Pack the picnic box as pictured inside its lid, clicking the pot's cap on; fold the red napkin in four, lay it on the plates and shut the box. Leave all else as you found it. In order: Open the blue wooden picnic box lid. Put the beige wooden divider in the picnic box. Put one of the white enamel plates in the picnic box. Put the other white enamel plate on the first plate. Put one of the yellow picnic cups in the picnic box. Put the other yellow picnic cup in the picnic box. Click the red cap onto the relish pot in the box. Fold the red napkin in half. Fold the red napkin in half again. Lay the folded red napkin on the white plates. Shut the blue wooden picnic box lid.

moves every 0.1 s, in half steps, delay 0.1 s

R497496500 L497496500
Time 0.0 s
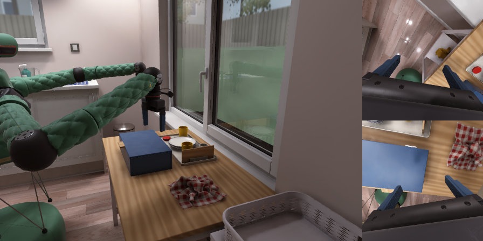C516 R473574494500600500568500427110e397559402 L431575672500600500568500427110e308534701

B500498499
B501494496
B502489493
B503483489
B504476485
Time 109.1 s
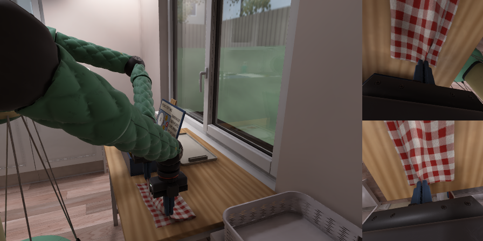C516 R492621408500600499592500540002e450494314 L467621465499600500408499460002e437513575

R491530499500500500512 L491532499500500500512e500522483
R490516497 L490520497
R486502495500500500526 L486504495500500500526
R482502494 L482502494
R482502494500500500519 L483502496500500500514
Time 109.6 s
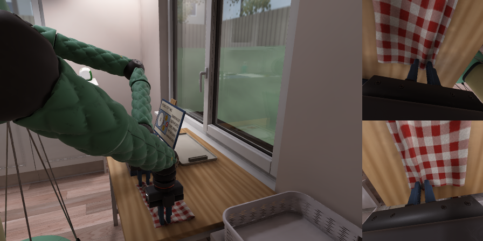C516 R489626407500600499592501540028e449496313 L464626463499600500408499460028e437516574

R482500494 L482502494
R483500493 L483502496500500500500
L486502495
hold
hold
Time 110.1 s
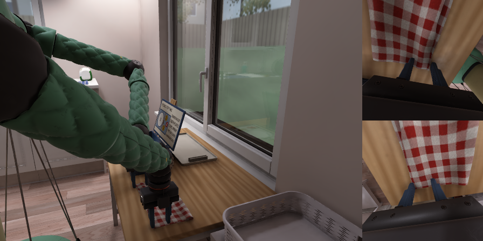C516 R486626406500600500592500540042e447496312 L461626462500600500408500460042e436517573

hold
R497492500 L497492500
R496480499 L497480500
R496464502 L497462500
R497452500500500500518 L498450499500496500508
R501442491e492474487 L509450491500480500500e507484493
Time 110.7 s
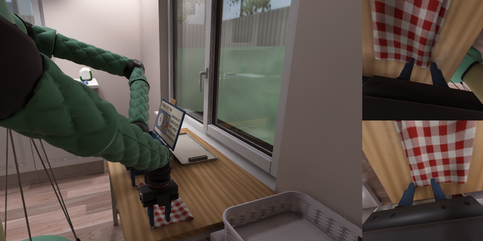C516 R486621406500600500592500540042e446493309 L461621462499600500408499460042e437514575

R508434479 L520460482500460500500e508498481
R517428456 L527476475500448500500e506514475
R524426436 L530488472500442500500e504526471
R528422429 L529492469500440500500e503528468
R528422429 L531494470501440498500
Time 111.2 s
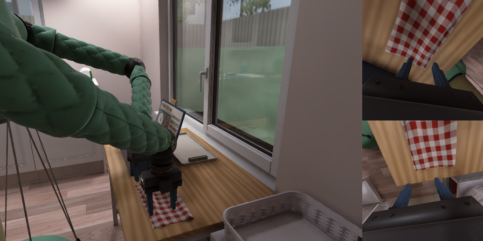C516 R490604395500600500592500540060e435484299 L467614456499600500431499428050e438515570

R528422429 L531494470501440498500
R526426433 L531494470501440498500
R518442447 L530496472500440500500e502526462
R513460468 L531494473498442499500
R506480485 L530494472500442497500
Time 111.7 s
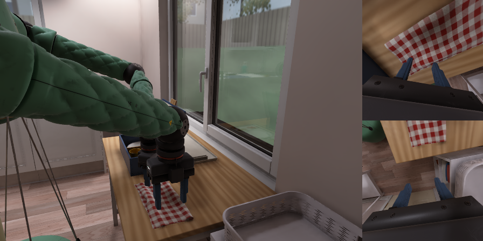C516 R496587379500600500592500540060e423479290 L476613448499600500478500402050e438521563

L530494472501440498500
L530494472500442500500e504522456
L530494472500444500500e504518456
L523494477501456498500
L514494483500468497500
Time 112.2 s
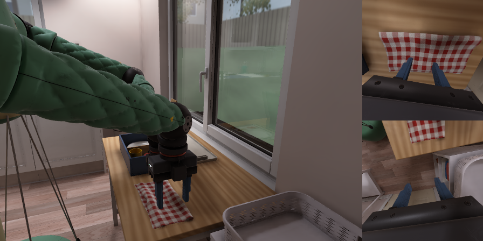C516 R497586378500600500592501540060e422479290 L484613441499600500530501405050e439526554

L507496493500482497500
L502498501500494500500
hold
hold
L494518498
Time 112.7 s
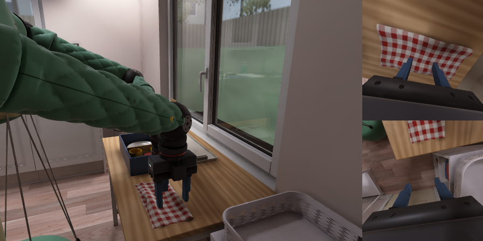C516 R497586378500600500592501540060e422479290 L486613439499600500540501408050e439527553

L492540497
L491552496500502497500
L493552495e492528477
L495544497e495522477
L496530499498500499494
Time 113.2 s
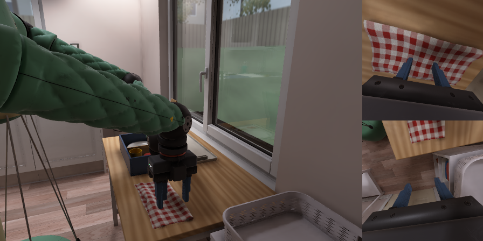C516 R497586378500600500592501540060e422479290 L484624438500600500539500408050e437533550

L496514502
L495508507500500500490
L494508508500500500491
L494508508500500500490
L497508505
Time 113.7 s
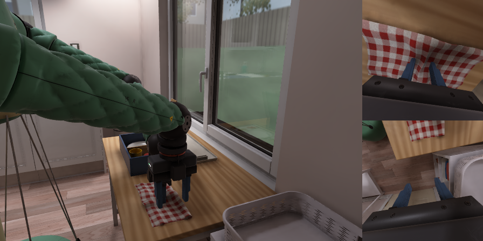C516 R497586378500600500592501540060e422479290 L484626439500600500539500408031e436534551

L498508499500500500493
L496508502
L495508507500500500494
L498508503
L498508499500500500492
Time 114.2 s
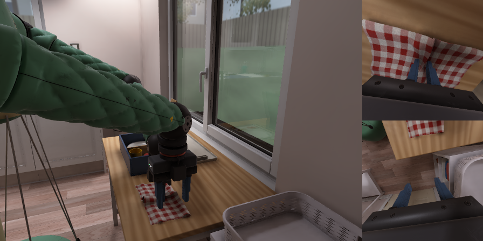C516 R497586378500600500592501540060e422479290 L484626439500600500539500408019e436534551

L497508500
L495508507500500500495
L498508503
L498508499
L496508502
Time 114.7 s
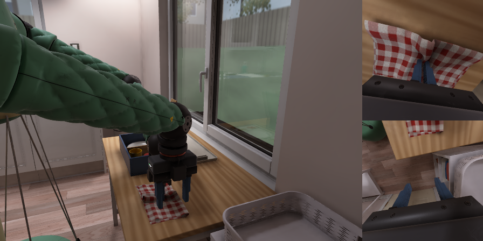C516 R497586378500600500592501540060e422479290 L484626439500600500539500408007e436534550

L497508505
L497508500
L500508497
L501508496
hold
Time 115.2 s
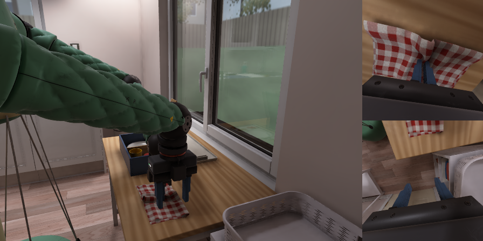C516 R497586378500600500592501540060e422479290 L484626438500600500539500408007e436535550

hold
L497508500
L497504500
L497488500e505494493
L497464500e508484499
L499436502e512474504
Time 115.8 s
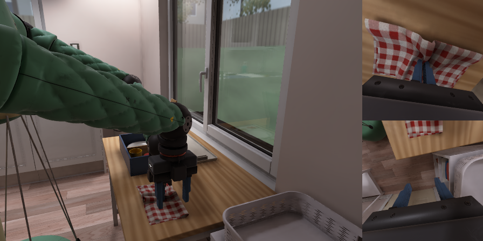C516 R497586378499600500592501540060e422479290 L484623438500600500539500408005e437533550

L497422500498500499495e514466508
L497414500
L497414500500500500500
L496418502
L499418504e515460503
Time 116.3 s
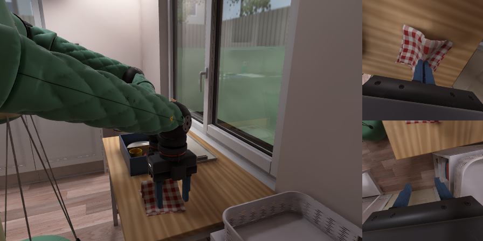C516 R497586378500600500592501540060e422479290 L484603438501600500539499408003e440523555

L499418509
L496418517
L491420533
L491422550
L489430571500502500500e491462560
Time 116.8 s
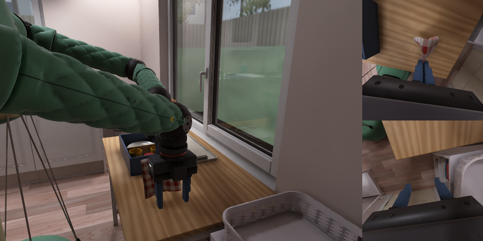C516 R497586378500600500592501540060e422479290 L483582444501600500539499408003e441513564

L486438586
L483444593
L480450596502502501500
L476460599e466474582
L472472598e461482578
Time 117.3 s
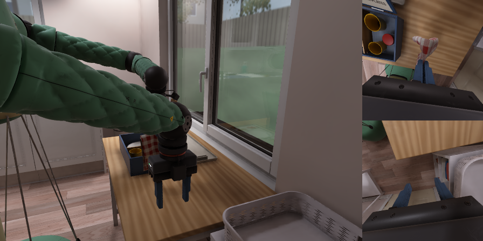C516 R497586378500600500592501540060e422479290 L479569468501600500537500407003e434504586

L469482596e457488577
L465492593e453492577
L463500594e447494578
L460504594e443500573
L460506594e440502570
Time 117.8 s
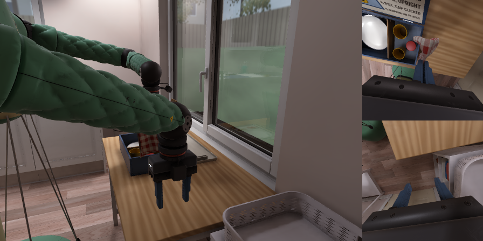C516 R497586378500600500592501540060e422479290 L471568492501600500537500407003e420501608

L460506594e437498571
L461504590e438492566
L462504588
L469502571
L476502554
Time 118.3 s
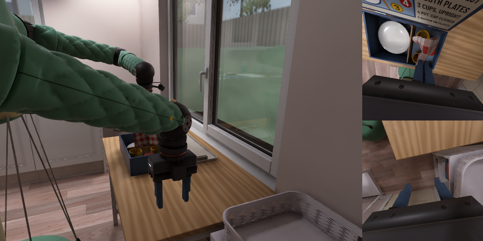C516 R497586378500600500592501540060e422479290 L462569515501600500537500407003e403499626

L487500525
hold
hold
hold
hold
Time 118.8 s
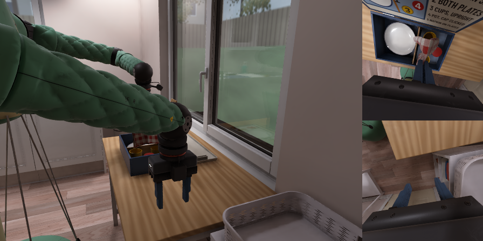C516 R497586378499600500592501540060e422479290 L460570518500600500537500407003e400499628

hold
hold
hold
hold
hold
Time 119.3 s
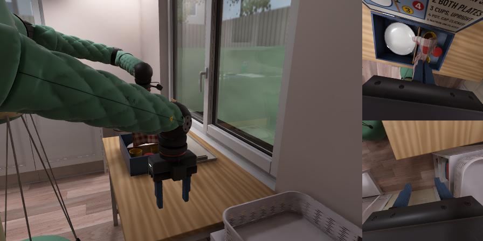C516 R497586378500600500592501540060e422479290 L460570518500600500537500407003e400499628

hold
hold
hold
hold
hold
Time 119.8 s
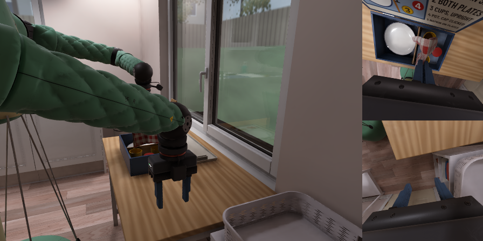C516 R497586378500600500592501540060e422479290 L460570518500600500537500407003e400499628

hold
hold
hold
hold
hold
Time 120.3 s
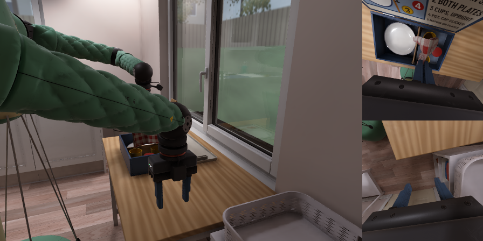C516 R497586378500600500592501540060e422479290 L460570518500600500537500407003e400499628

hold
hold
hold
hold
hold
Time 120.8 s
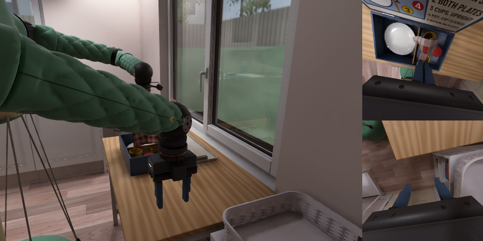C516 R497586378500600500592501540060e422479290 L460570518500600500537500407003e400499628

L491512516
L484528533
L478542548497500500500
L476546554e457514526
L475550556e458512524
L476550554
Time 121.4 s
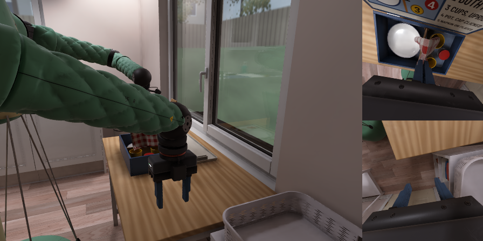C516 R497586378500600500592501540060e422479290 L456579527500600499537499407003e390502635

L475552556
L475552556
L475552556
L476550554
L478552551e466512513
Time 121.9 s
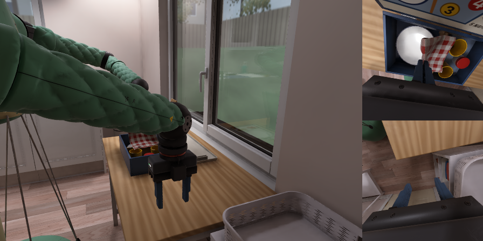C516 R497586378500600500592501540060e422479290 L450593541500600499537499407003e376506641

L480548545e473508510
L480548538e479512505
L483548534
L484548533
L484546533
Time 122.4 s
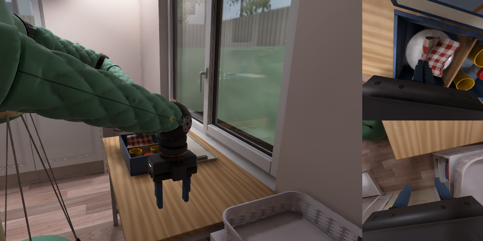C516 R497586378500600500592501540060e422479290 L446606552500600499537499407003e369509644

L486540530
L487534525
L492520514
hold
hold
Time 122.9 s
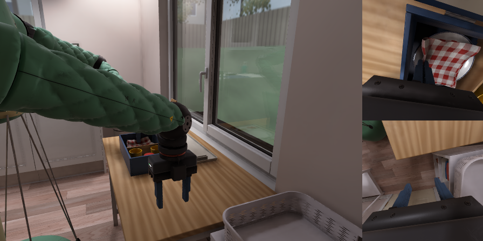C516 R497586378500600500592501540060e422479290 L444615558500600499537499407003e365511644

hold
hold
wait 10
L497500500500500500523
hold
hold
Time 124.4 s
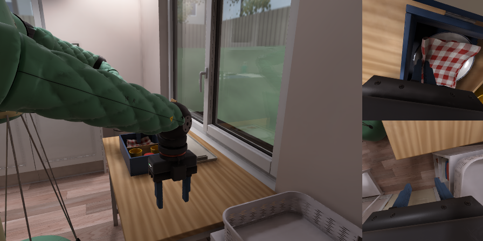C516 R497586378500600500592501540060e422479290 L444615558500600499537499407026e365511644

L499498502
L499488502
L499468502e508482503
L499448502
L499434502
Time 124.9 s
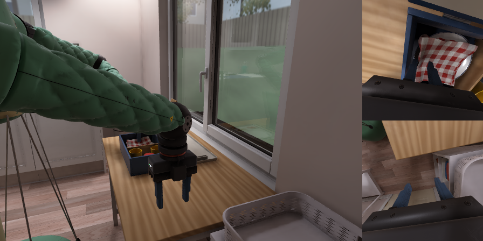C516 R497586378500600500592501540060e422479290 L444610558500600499537499407026e365508645

L497428500500500500540
L500424500500500500540
L516426499499500504540
L546428498496500509540e545472488
L568428494495500514529e566472480
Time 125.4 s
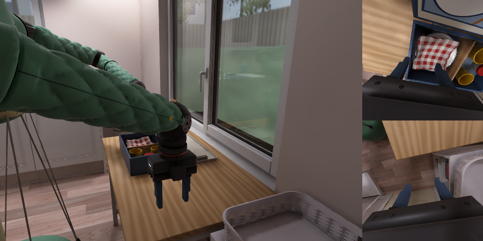C516 R497586378500600500592501540060e422479290 L448591557497600498537500407086e366501647

L576418490495500514500e572472475
L573412488495500511500e567472474
L573404488496500509500e565468475
L570406488496500509500e568468470
L570406488496500509500
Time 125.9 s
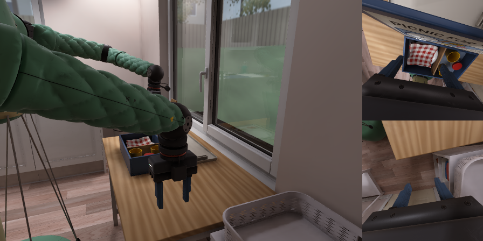C516 R497586378500600500592501540060e422479290 L467569554487599494537500407095e382492641

L574406486496500509500
L576412483495500511500
L580418481495500511500
L582424478497500510500
L573440476497500508500e577478444
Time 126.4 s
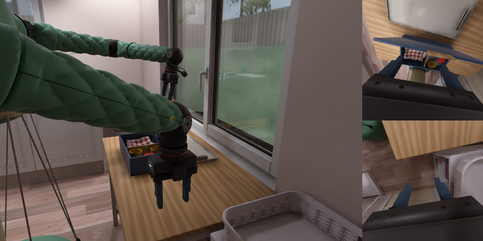C516 R497586378499600500592501540060e422479290 L488548550477597490537500407095e399485631

L555460478497500508500
L534478487
L513492495
hold
hold
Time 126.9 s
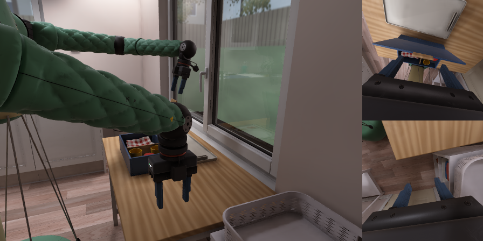C516 R497586378500600500592501540060e422479290 L497542546474596489537500407095e407482625

hold
L494512498500500500496
L491526496
L486544495
L483552496500500500495
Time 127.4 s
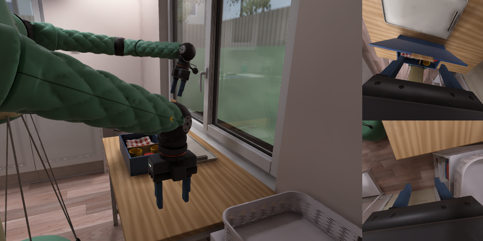C516 R497586378500600500592501540060e421479290 L496547545474596489537500407091e407485625

L483548496
L490532497
L493516500e509506491
hold
hold
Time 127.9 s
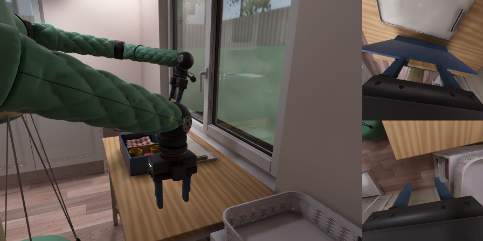C516 R497586378500600500592501540060e422479290 L494556544474596489537500407086e406488625

L497498500501500498496
hold
L497498500500500500496
hold
L497496500500500500496
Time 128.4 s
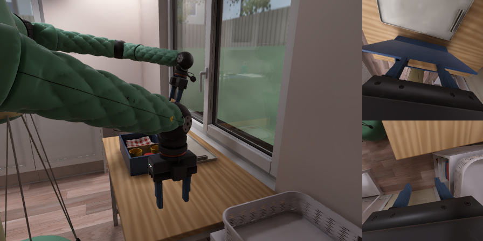C516 R497586378500600500592501540060e422479290 L494556544474596490537500407078e406488625

hold
L497496500498500499496
hold
L496498502500500500496
hold
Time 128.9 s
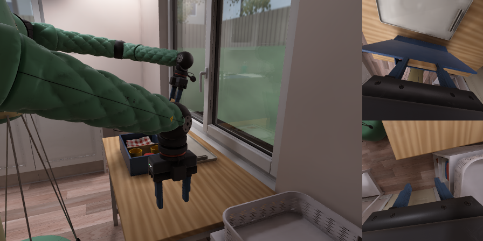C516 R497586378500600500592501540060e422479290 L494556544474596489537500407070e406488625

L494498501
L481494496500500497500
L462488488
L437484477501500496500
L416486470503500495500
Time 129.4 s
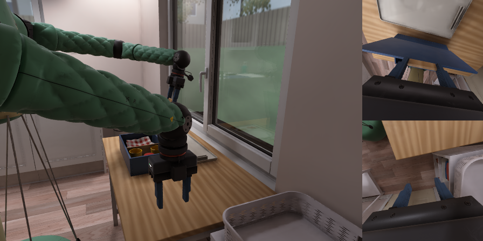C516 R497586378500600500592501540060e422479290 L487554542476597490537500407070e403488628

L405492464503500492500e473500520
L402502462502500494500e474502519
L402512462502500494500e476508517
L403522463502500494500e478516514
L406532463503500492500
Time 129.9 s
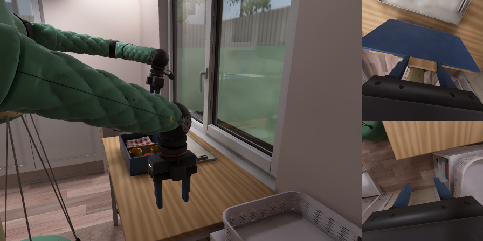C516 R497586378500600500592501540060e422479290 L463555532483598493537500407070e394488634

L408542464502500494500
L414552466502500494500
L420560467502500494500
L428568471503500492500e495538497
L434574475502500494500
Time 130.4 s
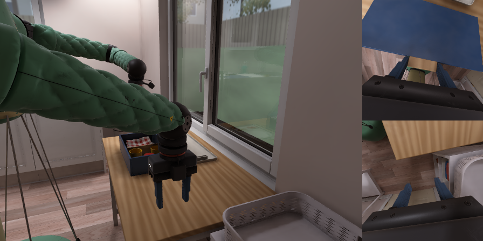C516 R497586378500600500592501540060e422479290 L442569524490599496537500407070e389496636

L440582477502500494500
L448588480502500494500
L457592484503500492500e498554486
L467590488503500492500e499550484
L476580493502500494500e499546484
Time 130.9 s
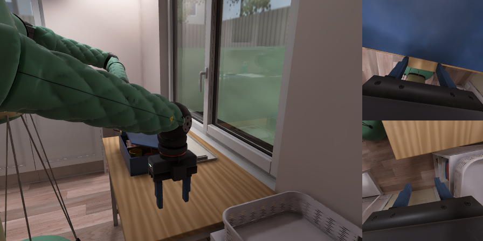C516 R497586378500600500592501540060e422479290 L430592519497600499537500407070e387509634

L483572496501500496500e499540487
L491552499e501530488
L494534501501502498516
L497516500
L497504500
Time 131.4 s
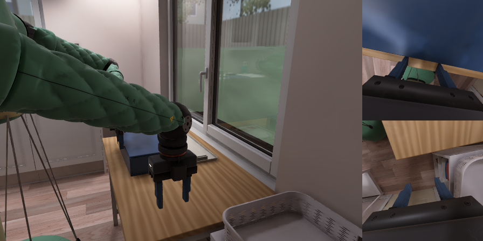C516 R497586378500600500592501540060e422479290 L429605518501600500537500407073e387516632

hold
L499496502
L499476502
L499452502
L499420502
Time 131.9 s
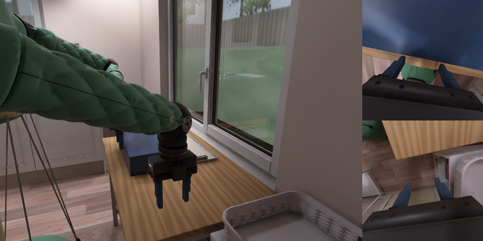C516 R497586378500600500592501540060e422479290 L429601518500600500537500407086e387515633

L497404500e510452510
L497414500e511454508
L499436502
L499468502
L499486502
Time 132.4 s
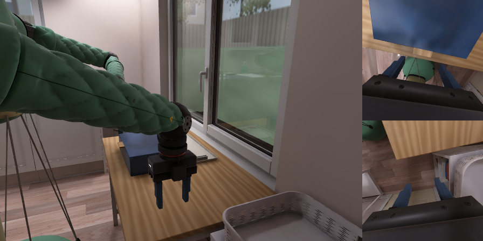C516 R497586378500600500592501540060e422479290 L429583518500600500537500407086e387505635

hold
hold
hold
hold
hold
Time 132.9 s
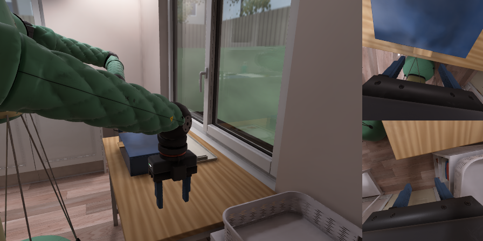C516 R497586378500600500592501540060e422479290 L429583518500600500537500407086e388505635

hold
hold
hold
hold
hold
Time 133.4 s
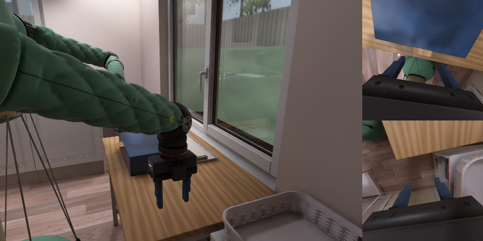C516 R497586378500600500592501540060e422479290 L429583518500600500537500407086e388505635

done
